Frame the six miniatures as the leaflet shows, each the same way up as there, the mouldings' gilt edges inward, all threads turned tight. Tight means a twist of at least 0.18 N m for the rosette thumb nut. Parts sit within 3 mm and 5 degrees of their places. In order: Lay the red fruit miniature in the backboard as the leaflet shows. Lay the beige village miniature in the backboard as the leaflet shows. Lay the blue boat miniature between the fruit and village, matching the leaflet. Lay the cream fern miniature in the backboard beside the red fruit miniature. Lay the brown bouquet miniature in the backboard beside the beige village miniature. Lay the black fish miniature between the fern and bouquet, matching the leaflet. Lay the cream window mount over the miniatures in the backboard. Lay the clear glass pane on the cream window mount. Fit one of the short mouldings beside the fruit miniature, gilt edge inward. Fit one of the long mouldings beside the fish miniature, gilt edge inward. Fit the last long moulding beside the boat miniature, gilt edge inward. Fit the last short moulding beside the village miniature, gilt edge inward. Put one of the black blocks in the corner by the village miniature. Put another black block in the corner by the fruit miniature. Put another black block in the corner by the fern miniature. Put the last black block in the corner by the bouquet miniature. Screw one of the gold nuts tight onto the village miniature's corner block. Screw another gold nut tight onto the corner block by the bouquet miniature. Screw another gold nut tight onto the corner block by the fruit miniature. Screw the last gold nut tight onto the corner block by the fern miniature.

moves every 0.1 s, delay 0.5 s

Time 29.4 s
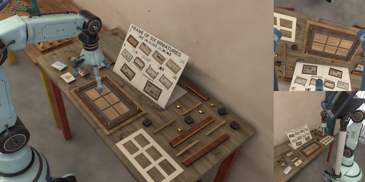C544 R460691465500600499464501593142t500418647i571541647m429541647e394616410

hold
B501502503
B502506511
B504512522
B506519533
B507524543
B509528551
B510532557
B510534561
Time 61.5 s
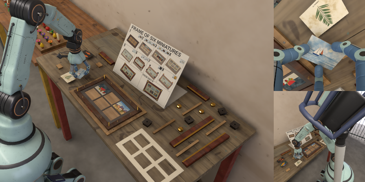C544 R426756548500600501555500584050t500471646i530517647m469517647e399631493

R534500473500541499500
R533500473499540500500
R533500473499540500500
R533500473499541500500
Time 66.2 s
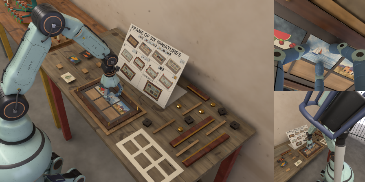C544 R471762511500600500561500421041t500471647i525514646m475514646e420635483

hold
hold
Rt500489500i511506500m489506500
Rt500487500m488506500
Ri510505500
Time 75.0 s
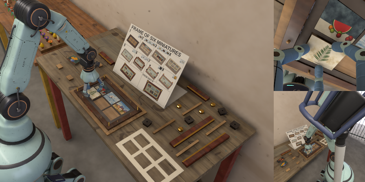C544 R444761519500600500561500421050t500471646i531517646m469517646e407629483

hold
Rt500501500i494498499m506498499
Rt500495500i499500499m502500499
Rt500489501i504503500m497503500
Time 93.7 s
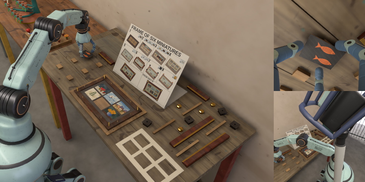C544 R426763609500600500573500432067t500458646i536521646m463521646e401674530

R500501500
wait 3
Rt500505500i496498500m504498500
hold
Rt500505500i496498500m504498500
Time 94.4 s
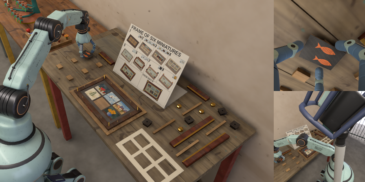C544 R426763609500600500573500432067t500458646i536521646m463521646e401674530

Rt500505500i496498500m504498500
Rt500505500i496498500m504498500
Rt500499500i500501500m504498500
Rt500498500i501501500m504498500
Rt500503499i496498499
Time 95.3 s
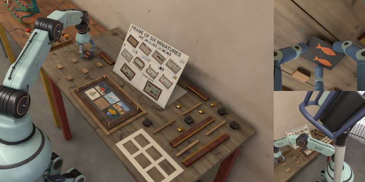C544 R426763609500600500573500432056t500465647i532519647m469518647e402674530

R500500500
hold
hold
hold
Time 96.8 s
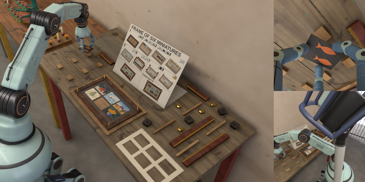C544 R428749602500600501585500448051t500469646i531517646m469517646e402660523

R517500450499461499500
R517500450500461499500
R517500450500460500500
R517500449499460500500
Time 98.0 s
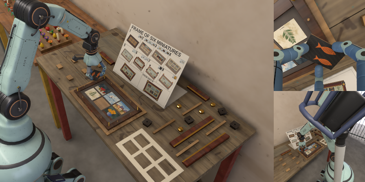C544 R448749535500600501533499594051t500469646i531517646m469517646e405629485

R511522468499475499500
R507526482499485500500
R503523494499494500500
R500514498
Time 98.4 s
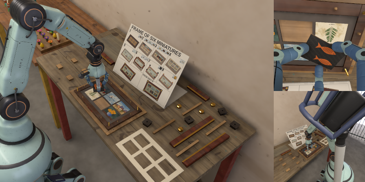C544 R455749512500600501474499596051t500469646i531517646m469517646e405625476

hold
R500501500
hold
hold
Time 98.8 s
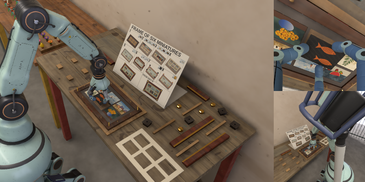C544 R460756498499600501440499580051t500469646i531517646m469517646e410627475

R500502501
R501505501
R501505501
R501503501
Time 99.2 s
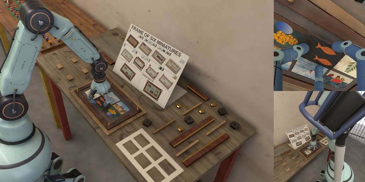C544 R460760498500600500439500579051t500469646i531517646m469517646e412628476

R500502501
hold
R500502500
hold
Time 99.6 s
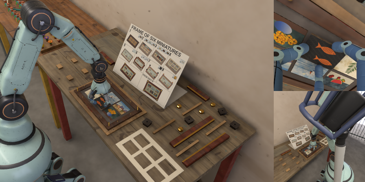C544 R460761498500600500439500579051t500469646i531517646m469517646e413629477

hold
hold
Rt500501500i495498499m505498499
Rt500496500i499500500m500501500
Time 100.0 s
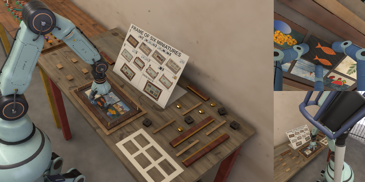C544 R460762498500600500439500579051t500469646i531517646m469517646e414629477

Rt500490500i503503500m496504500
Rt500489501i505504501m494505501
Ri505504500m494505500
Ri504503500m494503500
Rm495503500
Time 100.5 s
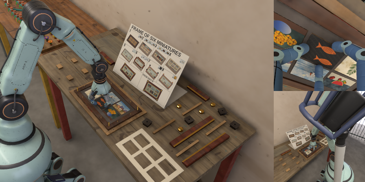C544 R460762498500600500439500579051t500470646i531517646m470516646e414629477

Rt500499500m497501500
Rm501500500
Rm502499500
hold
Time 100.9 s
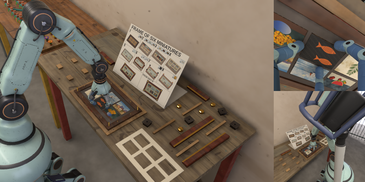C544 R460762498500600500439500579065t500459647i535520646m465521646e414630477

hold
Rt500512500i490494500m510494500
R500500499
R499500498t500508500i490494500m499500500
Rt500503499i497499499m502499499
Rt500506498i495497498m506496498
Ri496498499
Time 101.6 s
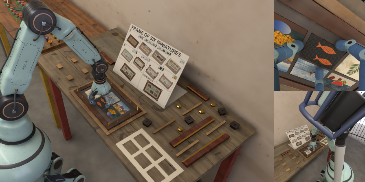C544 R460762498500600500439500579069t500458647i537521646m463522646e414630477

hold
Rt500498501i501500501m501500501
Rt500499501i500500501m500500501
Rt500497501i502501501m498501501
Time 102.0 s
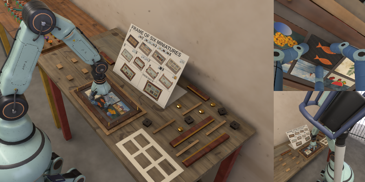C544 R460762498500600500439500579050t500469647i527515646m467519647e414629477

Rt500500501i499500500m501500500
Rt500498500i501501500m499501500
Rt500493501i506504501m495503501
Rt500487500i511506501m491505501
Rt500488500i511506500m491505500
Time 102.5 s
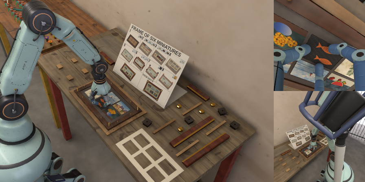C544 R460762498500600500439500579042t500472646i524514646m474515646e414629477

Rt500490500i507504500
Rt500497500i504502500m496502500
hold
Rm499500500
hold
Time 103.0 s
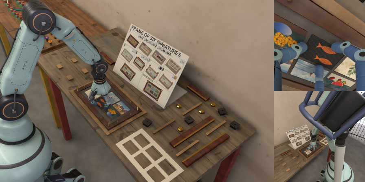C544 R460762498500600500439500579057t500463647i531518647m468518647e414629477

hold
R500486500
R500471500
R500468500
R500473500
R500484500
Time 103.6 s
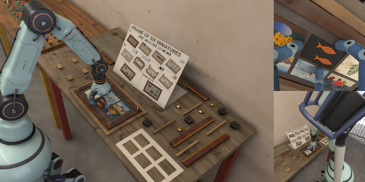C544 R460762498500600500439500579068t500458647i536521647m463521646e414629477

hold
hold
hold
Rm500501500
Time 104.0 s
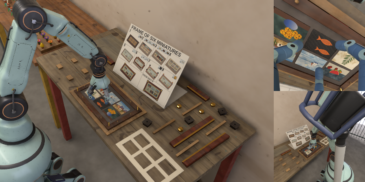C544 R460751498500600500439500579068t500458647i536521647m463521646e408625473

Rt500494502i505503502m495503502
Rt500482503i516509503m484510503
Rt500470502i527516502m474515502
Rt500468498i528516498m472516498
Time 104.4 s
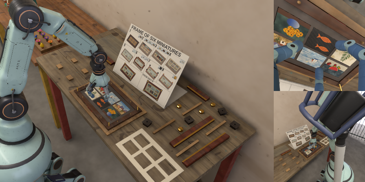C544 R460749498500600500439500579068t500458647i536521647m463521646e405624472

Rt500479497i520511497m480511497
Rt500489497i510506497
hold
hold
Rt500501500
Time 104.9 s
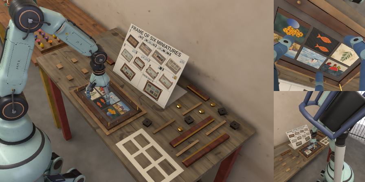C544 R460749498500600500439500579115t500434650i557533650m444533650e405624472

R501500500t500506501i495497500m505497500
R503500497500502500500t500513500i490494500m511494500
R506501493500504500500t500512500i490494500
R509501489500505501500t500509499i491495499m509495499
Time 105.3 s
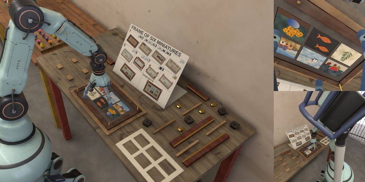C544 R460749498500600500439500579142t500418647i571541647m429541647e405624472

R511501487500506501500t500506499i491495499m509495499
R513502484500507500500t500505500i491495500m510495500
R514502481500509500500t500505500i490494500m511494500
R515502480499510501500t500507500i489494500m511494500
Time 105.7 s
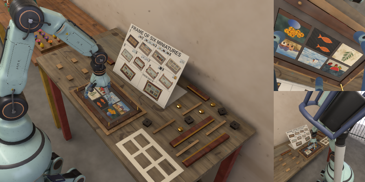C544 R461749497500600500440500580130t500427647i563537647m437536647e405624472

R516502480499509501500t500508500i490494500m510494500
R516502479500509501500t500508500i490494499m510494498
R517502479500510500500t500508500i490494494m510494493
R516502479499510500500t500508500i490494491m510494490
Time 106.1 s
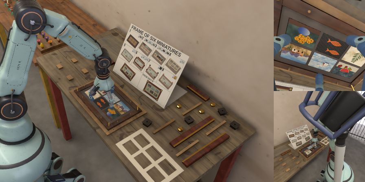C544 R466750490499600500449499586107t500436647i552530647m448530647e408625471

R516502480499510501500t500509500i489493488m511494489
R516502480500510501500t500512495i490494491m510494492
R516502480500509500500t500512491i495497495m504498496
R516502479500509500500t500512488i497499498m502499498
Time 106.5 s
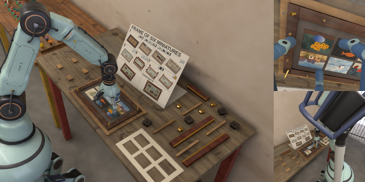C544 R472750481497600501462498592081t500445647i540523646m461523645e413626469

R516502479500510501500t500512491i497499500m502499500
R516502479500510501500t500509495
R517502479500510500500t500502502i495497498m505497498
R516502479500510500500t500494504i499499500m501499500
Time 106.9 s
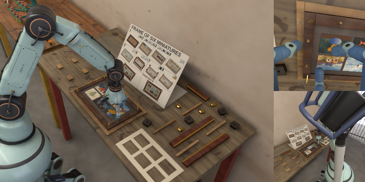C544 R479751472496600501476498597052t500458644i526515633m474515633e418629467

R516502480500510501500t500499499
R516502480500510501500t500502497
R516502479500509501500t500504496
R516502479500509500500t500504498i499499499m502499499
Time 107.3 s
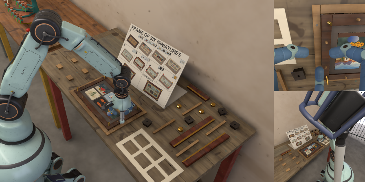C544 R486752463495600502491498600039t500472633i523514633m476514633e424631463

R516502479500510500500i501500500m500501500
R516503480500510501500
R516502480500510501500m499500500
R516502479500510500500
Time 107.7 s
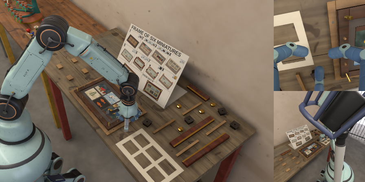C544 R493753454494600503506497600038t500471634i522513633m477513633e429634459

R516502479500509500500
R516502480500509500500
R517502480500510500500
R516502480501510501500
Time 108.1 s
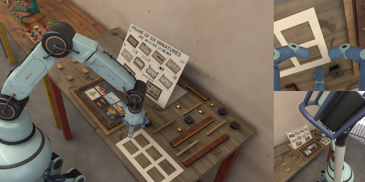C544 R500754444493600505521497598036t500474632i523513632m478513632e435638455

R516502479501510500500
R515502481500509500500
R513502482500508500500
R510505486500506500500
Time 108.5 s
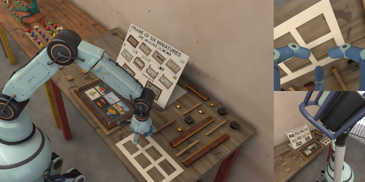C544 R506755435493600506535497594036t500474632i523513633m477513632e440643449

R508507490500505500500
R505508495
R502507498
hold
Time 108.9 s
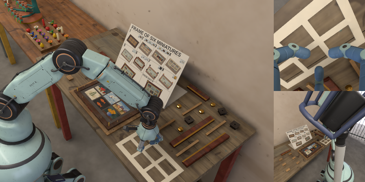C544 R513755426493599508548496587036t500474632i523513633m477513632e445648444

R500501500
hold
hold
R499512499
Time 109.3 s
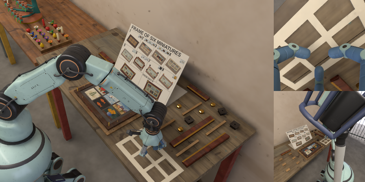C544 R516758423493599508553496584036t500474632i523513633m477513632e448652441

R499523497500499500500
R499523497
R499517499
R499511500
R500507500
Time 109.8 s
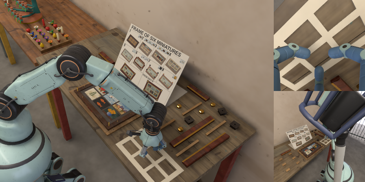C544 R516759423494599508553496585036t500474632i523513633m477513632e449653441

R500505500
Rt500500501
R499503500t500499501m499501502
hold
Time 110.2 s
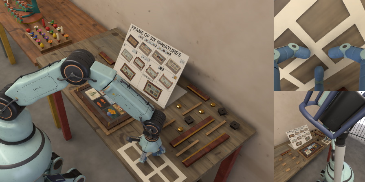C544 R515768422493599508552496585036t500474632i523513633m477513632e451657440

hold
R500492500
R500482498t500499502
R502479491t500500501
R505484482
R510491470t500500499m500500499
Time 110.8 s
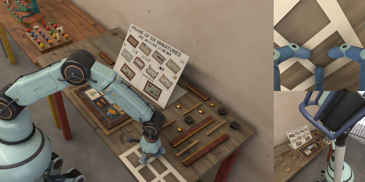C544 R516769422494600508552496585036t500474632i523513633m478513631e452657440

R511499462
R508508471
R505516484
R502517494
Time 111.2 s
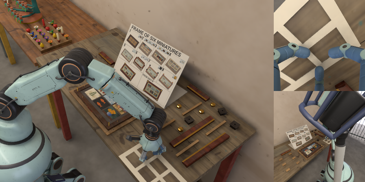C544 R516763419494599508553496585037t500473633i523513633m477514633e450655439

R501515498
R500511500
R500507500
R500504500
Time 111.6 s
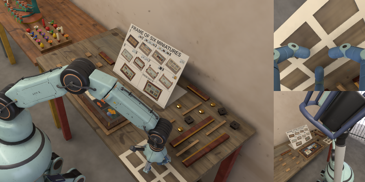C544 R519764406493599509553496585037t500473632i523513633m477513632e452660432

Rm500500501
hold
Rt500500501
hold
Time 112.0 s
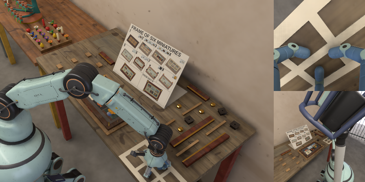C544 R520769405493599508553496585037t500473632i523513633m477513632e454664430

Rm499500502
Rt500505500i495498500m503498501
hold
Rm504498501
Rt500503500i496497500m503498501
Ri496497500m503498501
Rt500503501i496497500m503498501
R499501500t500498501i496498500m503498501
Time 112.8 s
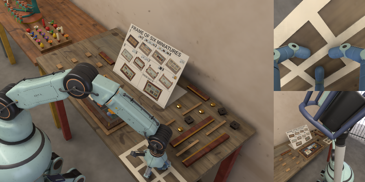C544 R520770405494599508553496585035t500475632i522513633m478513632e455664430

Rt500498500i496498500m504497500
Ri496498500m504497500
Ri496498500m504497500
Ri496498500m504498500
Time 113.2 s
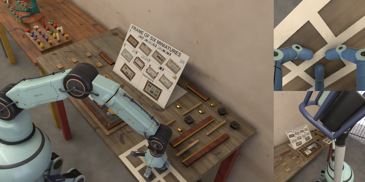C544 R520770405494599508553496585024t500480632i517509633m482511632e455664430

Ri496498500m499500500
Ri496498500
Ri496498500
Ri496498501
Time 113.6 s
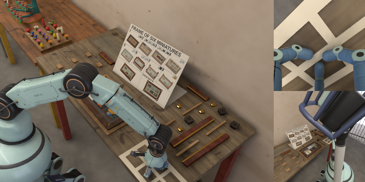C544 R520770405494599508553496585018t500479632i512507632m487508632e455664430

Rt500502500i501500500m501500500
R500502500t500505499i498499498m504498498
Ri498498498m505497498
R500501500t500504499
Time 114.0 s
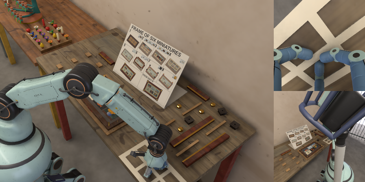C544 R520770405494599508553496585013t500479632i508505632m488507632e455664430

hold
hold
R500501501
hold
hold
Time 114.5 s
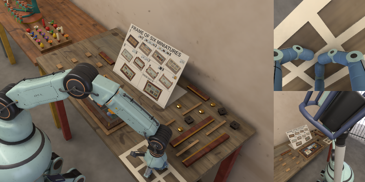C544 R520770405494599508553496585010t500481632i504503630m488508632e455664430

R500490500
R500478501
R498463505t500505498i498500500m504495497
R493457512
R484467527
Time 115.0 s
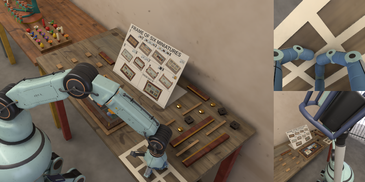C544 R520770405494599508553496585008t500481632i503501630m488508632e455664430

R476485542
R472495550
R470499552
R470500551m502493497
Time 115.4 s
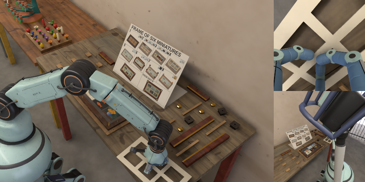C544 R519761406494599508553496585007t500481633i503501630m490508632e452660431

R470499551
R470499551
R471499551
R471500551
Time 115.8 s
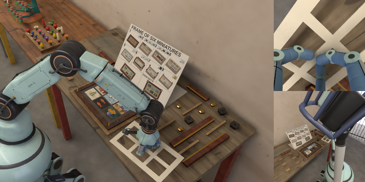C544 R511752422494600508553496585006t500482633i502501630m490508632e443646442

R470500551
R470499551
R471499550
R471500551
